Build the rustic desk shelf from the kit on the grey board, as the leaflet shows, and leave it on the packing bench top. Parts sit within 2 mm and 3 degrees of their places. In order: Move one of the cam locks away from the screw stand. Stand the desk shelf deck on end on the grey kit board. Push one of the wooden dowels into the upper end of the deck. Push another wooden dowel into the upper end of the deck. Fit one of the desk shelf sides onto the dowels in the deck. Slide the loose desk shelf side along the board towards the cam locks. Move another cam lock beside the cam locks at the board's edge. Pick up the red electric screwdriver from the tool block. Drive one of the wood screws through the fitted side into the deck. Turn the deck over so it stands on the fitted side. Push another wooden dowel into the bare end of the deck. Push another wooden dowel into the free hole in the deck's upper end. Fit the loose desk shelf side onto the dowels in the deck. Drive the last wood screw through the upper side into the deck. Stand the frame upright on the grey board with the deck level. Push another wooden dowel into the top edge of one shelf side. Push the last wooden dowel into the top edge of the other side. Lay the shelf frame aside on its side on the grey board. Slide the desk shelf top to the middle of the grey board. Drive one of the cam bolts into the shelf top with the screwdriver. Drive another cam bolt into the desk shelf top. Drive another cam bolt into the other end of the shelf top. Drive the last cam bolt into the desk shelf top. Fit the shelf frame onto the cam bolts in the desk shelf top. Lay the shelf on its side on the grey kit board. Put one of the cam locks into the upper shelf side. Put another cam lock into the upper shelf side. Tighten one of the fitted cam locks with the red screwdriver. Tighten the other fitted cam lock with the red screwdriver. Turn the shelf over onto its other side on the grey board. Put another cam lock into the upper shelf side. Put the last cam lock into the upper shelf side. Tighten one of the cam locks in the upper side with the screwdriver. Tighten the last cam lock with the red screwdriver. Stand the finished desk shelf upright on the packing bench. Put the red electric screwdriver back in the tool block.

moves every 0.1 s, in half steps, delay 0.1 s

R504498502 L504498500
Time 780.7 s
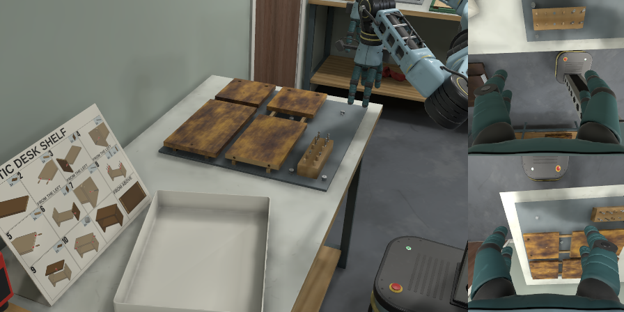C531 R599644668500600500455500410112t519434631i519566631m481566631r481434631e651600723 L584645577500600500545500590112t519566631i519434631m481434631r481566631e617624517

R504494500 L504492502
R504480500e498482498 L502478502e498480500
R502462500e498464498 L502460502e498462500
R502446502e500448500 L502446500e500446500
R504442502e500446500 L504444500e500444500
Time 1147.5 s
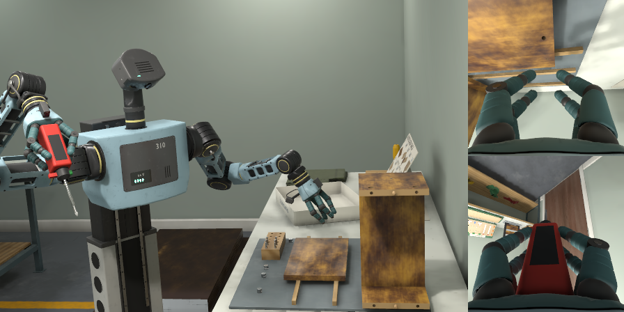C511 R398566602543567440582500558035t518473629i519524630m481525630r481475630e328585658 L564663785554583482532500595029t519523631i519477631m481478631r481522631e475635839

Ri504455470m505456474r504545470 L512500445500512500500 B502496524
Ri504455470m505456474r504545470 L513500443500512500500 B502496525
Ri504455470m505456474r504545470 L513500443500512500500 B501496525
Ri504455470m505456474r504545469 L513498443498512500500 B501496525
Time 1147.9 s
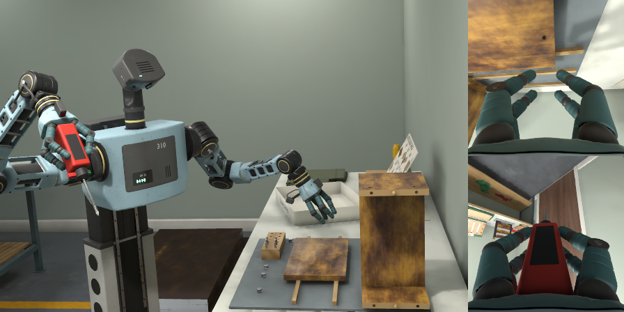C511 R409566600547567443577500563035t518473629i519524630m481525630r481475630e335585652 L564663784553583483532499595029t519523631i519477631m481478631r481522631e476634841

Ri504455470m505456474r504545469 L511498443498514500500 B501496525
Ri504455470m505456474r504545470 L513498443498514500500 B501496525
Ri504455470m505456474r504545470 L512500445500514500500 B502497525
Ri504455470m505456474r504545469 L512498445500512500500 B502497524
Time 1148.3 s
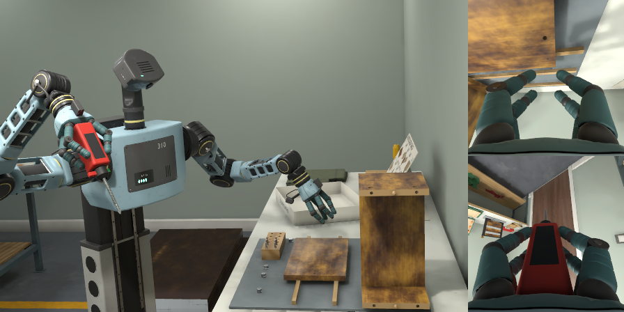C511 R419566599551567446573500569035t518473629i519524630m481525630r481475630e342585645 L564663784553583482532500595029t519523631i519477631m481478631r481522631e477633842

Ri504455470m505456474r504545469 L512498447498512500500 B502497523
Ri504455470m505456474r504545469 L511498451498510500500 B501496522
Ri504455470m505456474r504545470 L508498455498510500500 B501496521
Ri504455470m505456474r504545470 L508498457500510500500 B501497519
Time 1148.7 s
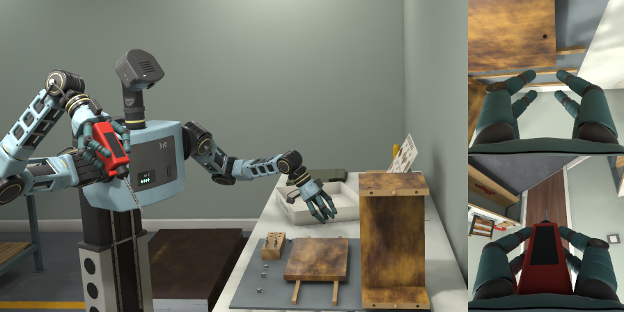C511 R429566599554567450568500573035t518473629i519524630m481525630r481475630e349585640 L564663784554582482532500595029t519523631i519477631m481478631r481522631e478632844

Ri504455470m505456474r504545469 L507498461500510500500 B501498517
Ri504455470m505456474r504545469 L508500465500508500500 B501498515
Ri504455470m505456474r504545469 L507500471498508500500 B501498514
Ri504455470m505456474r504545469 L506500475 B500498512
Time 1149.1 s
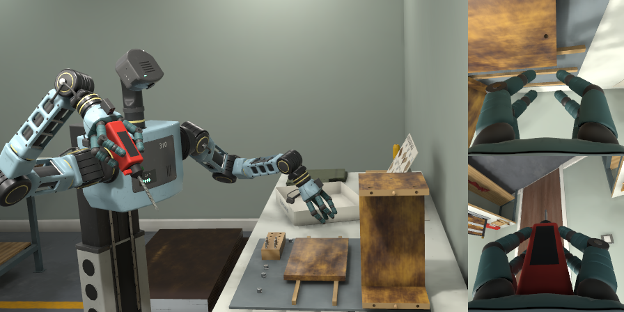C511 R436566599556567452565500576035t518473629i519524630m481525630r481475630e354585637 L564663783553583482533500595029t519523631i519477631m481478631r481522631e479631845

Ri504455470m505456474r504545469 L505498479500506500500 B500498510
Ri504455470m505456474r504545469 L504498484500504500500 B500499507
Ri504455470m505456474r504545469 L500498490 B501499504
Ri504455470m505456474r504545469 L501500494 B500500502
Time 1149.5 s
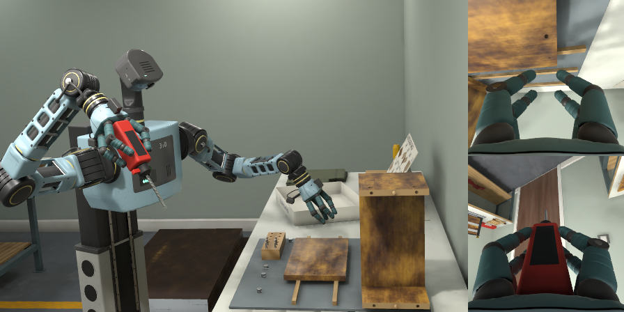C511 R439566599557567453563500578035t518473629i519524630m481525630r481475630e356585635 L564663783553583482533500594029t519523631i519477631m481478631r481522631e480630845

Ri504455470m505456474r504545469
Ri504455470m505456474r504545469
Ri504455470m505456474r504545469
Ri504455470m505456474r504545469
